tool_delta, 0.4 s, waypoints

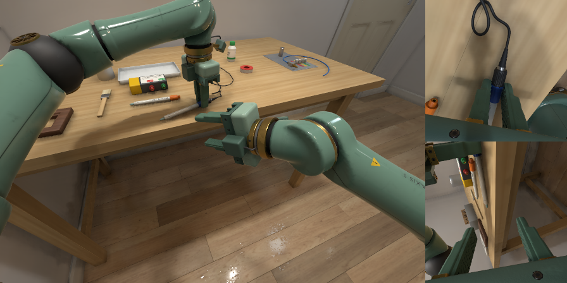R -13 239 295, -75 34 56, 30 94 -18, 55. L -31 258 455, 2 100 1, 59 -1 -81, 15. Camera 274, 0 68 73, 100 0 0

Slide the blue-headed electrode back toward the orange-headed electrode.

R500500460499500501505 L505481500500500530485
